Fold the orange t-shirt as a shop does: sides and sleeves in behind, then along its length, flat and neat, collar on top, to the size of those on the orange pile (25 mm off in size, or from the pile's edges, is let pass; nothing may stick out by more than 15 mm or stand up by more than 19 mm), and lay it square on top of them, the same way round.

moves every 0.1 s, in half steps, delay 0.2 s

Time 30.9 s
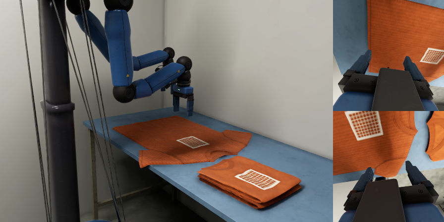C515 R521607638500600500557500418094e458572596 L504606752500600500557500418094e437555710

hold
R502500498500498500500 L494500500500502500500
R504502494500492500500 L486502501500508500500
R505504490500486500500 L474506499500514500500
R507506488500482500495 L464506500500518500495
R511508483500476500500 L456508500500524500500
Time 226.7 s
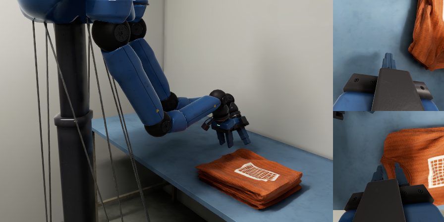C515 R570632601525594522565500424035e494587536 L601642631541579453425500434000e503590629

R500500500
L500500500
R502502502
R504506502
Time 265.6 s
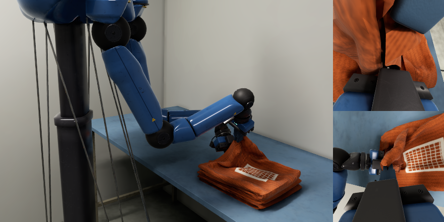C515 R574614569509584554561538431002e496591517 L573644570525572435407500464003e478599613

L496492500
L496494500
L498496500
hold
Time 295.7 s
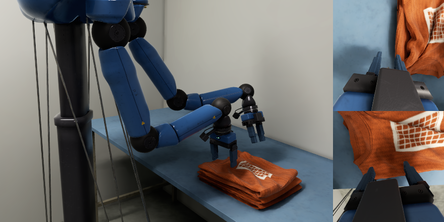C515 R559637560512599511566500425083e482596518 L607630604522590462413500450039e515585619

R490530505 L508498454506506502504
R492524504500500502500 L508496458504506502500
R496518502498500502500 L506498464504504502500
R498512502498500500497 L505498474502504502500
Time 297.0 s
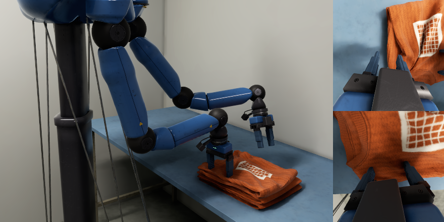C515 R557646561511599509566500425085e481597518 L610629589517592466410500456049e520582612

L500500500
hold
hold
hold
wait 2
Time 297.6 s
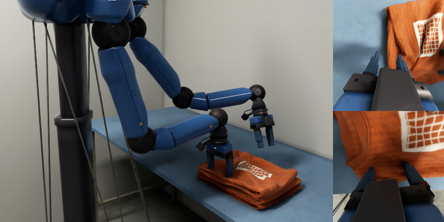C515 R557646561511599509566500425085e481597518 L610629589517593467410500456049e520582612

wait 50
R500502500
R500504500
hold
R500502502
R500504502
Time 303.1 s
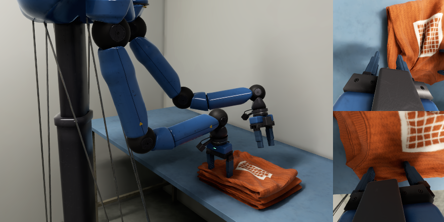C515 R557647561511599509566500425085e481597518 L609629589517593467410500456049e520582612

R498504498
R496502496
R496502494
R496504494
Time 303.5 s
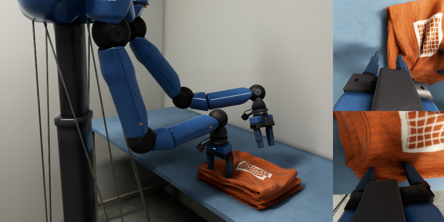C515 R557647561511599509566500425085e480597518 L610629589517593467410500456049e520582612

R496504494
R496504492
R496504492
R496504494
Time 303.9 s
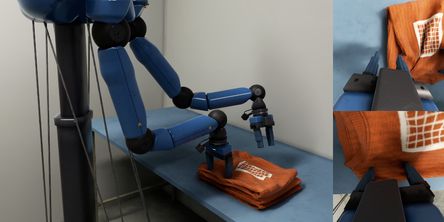C515 R556648560511599509566500425085e479597517 L610629589517593467410500456049e520582612

R496504494
R494504492
R494504492
R496506492
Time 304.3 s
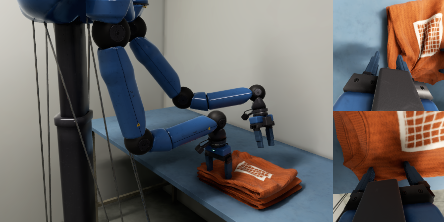C515 R555648559511599509566500425085e478597516 L610629589517593467410500456049e520582612

R495506490
R494504492
R496504494
hold
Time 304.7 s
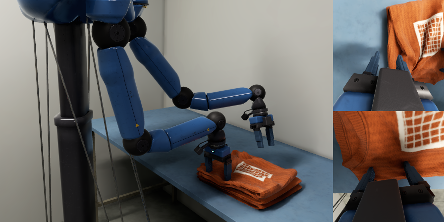C515 R554649558511599509566500425085e477598515 L610629589517593467410500456049e520582612

R498502498
hold
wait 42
L498500496500496502500
L498502492500492502500
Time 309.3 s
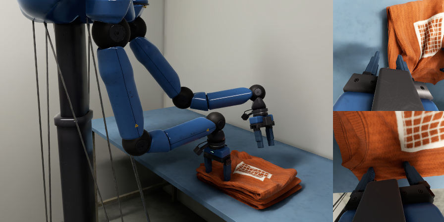C515 R554649557511599509566500425085e477598515 L610629589517593467410500456049e520582612

L497504488500488502500
L497504486498482502496
L497506482498478504500
L495506480500476504493
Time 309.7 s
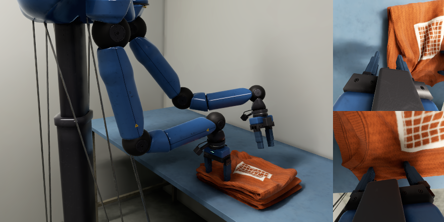C515 R554649557511599509566500425085e477598515 L609630587518593468414499449049e519583611

L495506478500474504500
L495508478500474504500
L495508480500474506500
L495508478498476506495
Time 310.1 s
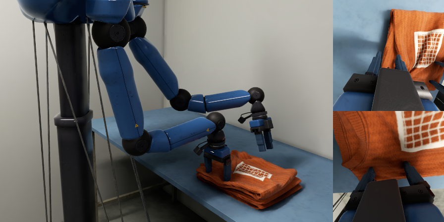C515 R554649557511599509566500425085e477598515 L608632583521593471425496433042e517584608

L495508478498476504500
L495506480500474504500
L495504482500478504500
L495506484500482504500
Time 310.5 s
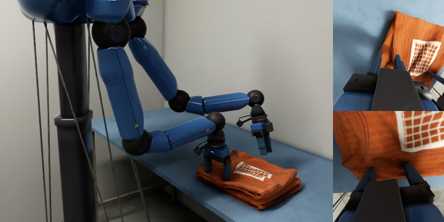C515 R554649557511599509566500425085e477598515 L607634578522594475440493420037e515585606

L497506488500486502500
L500502492500490502497
hold
hold
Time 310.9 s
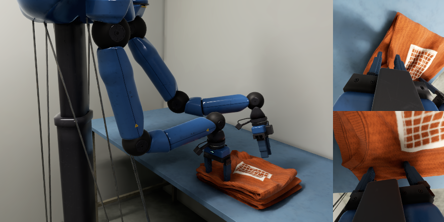C515 R554649557511599509566500425085e477598515 L606635575523595478451492413037e515585604

L498500500
hold
hold
hold
hold
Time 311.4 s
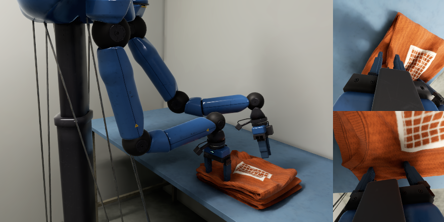C515 R554649557511599509566500425085e477598515 L606635575523595478452491412034e515585604

hold
L500500506502502500497
L501500512504504502490
L499500518504508502500
L499500524506512504480
L500502530510514505500
L500502532512518505489
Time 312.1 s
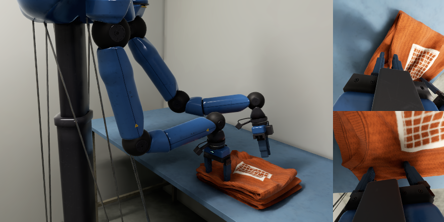C515 R554649557511599509566500425085e477598515 L606635578521596480448493415017e516584605

L495504528514520505500
L493506522514518505500
L491514518512516507500
L489524515508516508500
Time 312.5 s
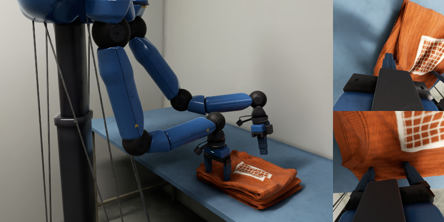C515 R554649557511599509566500425085e477598515 L606636585514598487437499422000e519582605

L491530512506514508500
L492532508506512506500
L494530504506508504500
L496524502504506504500
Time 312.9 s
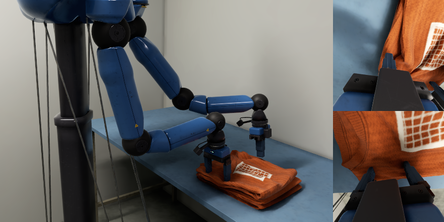C515 R554649557511599509566500425085e477598515 L604642588508599492429500430000e520581605

L498516500502506502500
L498512500
L498508500
hold
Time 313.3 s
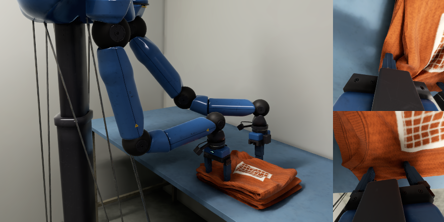C515 R554649557511599509566500425085e477598515 L603647588505600494425500434000e521580605

hold
L500500500
L500502500
L500504500
L500506500
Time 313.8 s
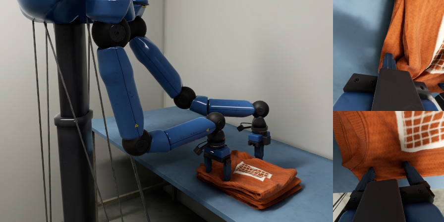C515 R554649557511599509566500425085e477598515 L603647588505600494425500434000e521580605

L500506500
L500506500
L500506498
L498504496
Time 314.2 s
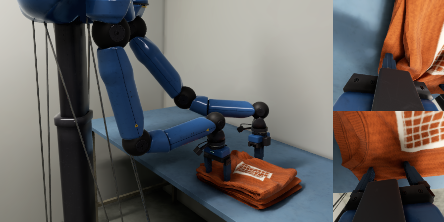C515 R554649557511599509566500425085e477598515 L603649588505600494425500434000e522580605

L494502494
L494502494
L494504494
L494504492
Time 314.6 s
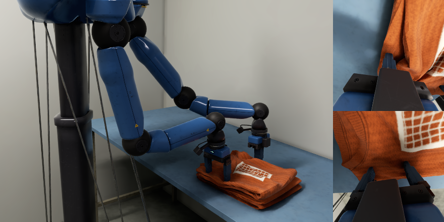C515 R554649557511599509566500425085e477598515 L602650588505600494425500434000e521580604

L494502492
L494502492
L494504494500500502500
L494504494
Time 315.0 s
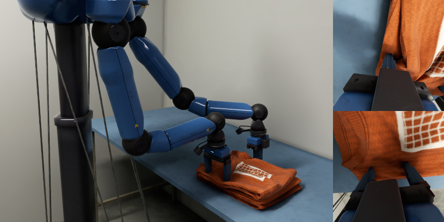C515 R554649557511599509566500425085e477598515 L601650586505600494425500434000e520581604

L494502492
L492502492
L494504494
L494504494
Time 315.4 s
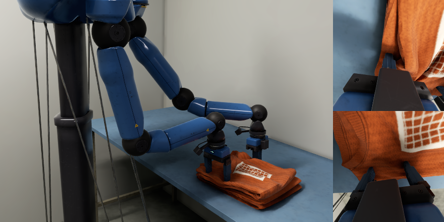C515 R554649557511599509566500425085e477598515 L600651585505600494425500434000e519582603

L494504492
L494506492
L494504492
hold
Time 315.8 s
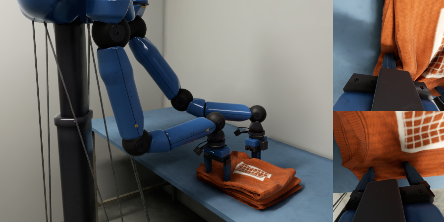C515 R554649557511599509566500425085e477598515 L599651584505600494425500434000e518582603

hold
hold
hold
L498496498
L498490500500502500500
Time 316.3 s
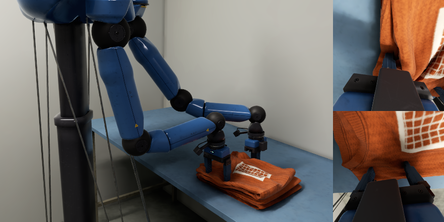C515 R554649557511599509566500425085e477598515 L598652583505600494425500434000e518583603

L502482500
L504474500498500498510
L506466500496496496506
L508462502496494496508
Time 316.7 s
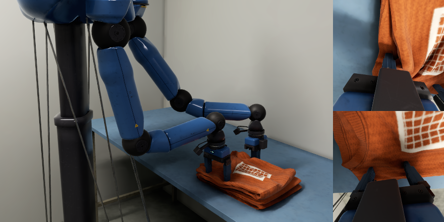C515 R554649557511599509566500425085e477598515 L598648583505600494425500434000e517583603

L512462499496490494500
L518464495494484492510
L520468491492482492500
L521472487492480492520
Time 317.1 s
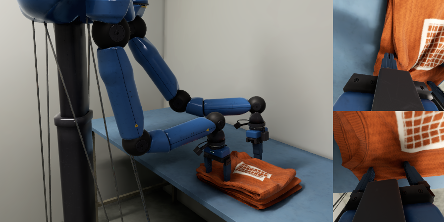C515 R554649557511599509566500425085e477598515 L601640583511599491430501428004e516584604

L517482481492480494500
L513490475490480495508
L511494473490482495500
L507496476492486496504
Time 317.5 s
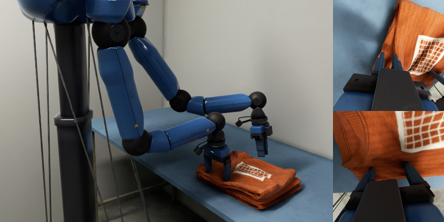C515 R554649557511599509566500425085e477598515 L605635579517597486442498418032e517583603

L503498482494490496500
L501500486496492496500
hold
L500498498498498500500
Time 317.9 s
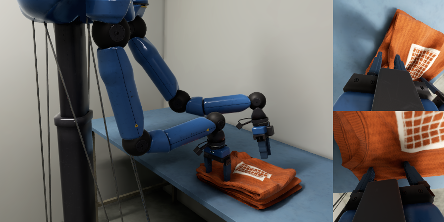C515 R554649557511599509566500425085e477598515 L606635574521596483450496414036e516584602

hold
hold
hold
hold
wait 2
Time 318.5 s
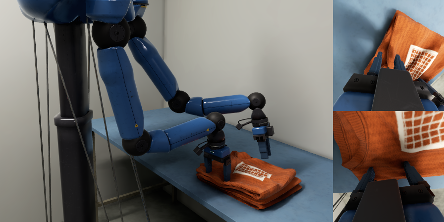C515 R554649557511599509566500425085e477598515 L606635574521596482451495413036e515584603

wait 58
L500502500
L500506498502500500500
L498512498
L496516500502498500500
L496520500504496500500
L498520498504496500500
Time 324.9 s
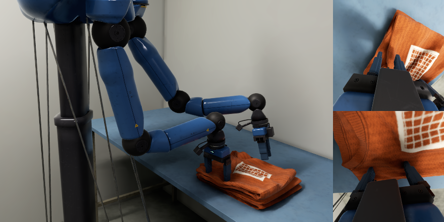C515 R554649557511599509566500425085e477598515 L606637574521596483451496413036e515584602

L496522498504498500500
L496522500504498500500
L496518500504498500500
L498516500502498500497
